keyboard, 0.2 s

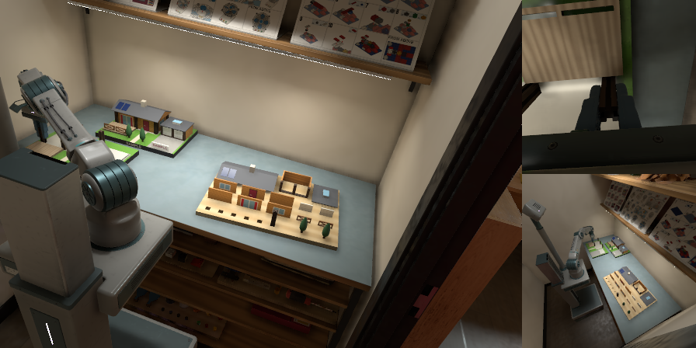R -774 795 1285, 0 100 -1, -96 0 28, 16. Base. Camera 854, 8 55 83, 99 -15 0

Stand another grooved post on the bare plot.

> f2 x16
